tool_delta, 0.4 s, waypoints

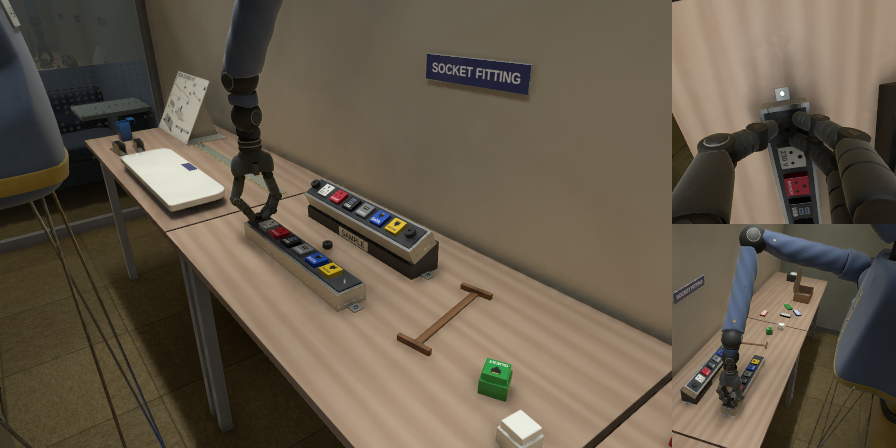R -234 543 1228, 0 100 0, 93 0 36, 15, tips 0 -18 176, 15 20 178, -15 18 178. Base. Camera 1396, -2 43 90, 100 4 0

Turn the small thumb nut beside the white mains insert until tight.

R499502500499500585485t500521491i500483494m500485494 B500500500
